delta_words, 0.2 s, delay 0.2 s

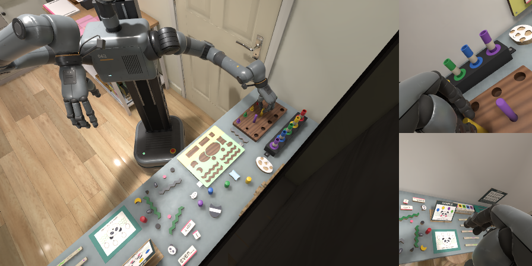R -344 506 409, 0 100 0, 8 0 -100, 96, tips 17 -13 122, 29 106 123, 6 107 125, -18 107 121. L 315 880 691, 0 100 -1, -74 1 68, 6, tips 17 -35 124, 24 -57 125, 6 -57 125, -13 -40 65. Base. Camera 967, -2 85 53, 100 3 0

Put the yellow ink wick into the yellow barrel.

R right 0t500500500 L right 22 up 55 near 11 tipnear 2 ccw 2 tipright 3 close 6t501494499i500503499m500503499r500500497 B500500500
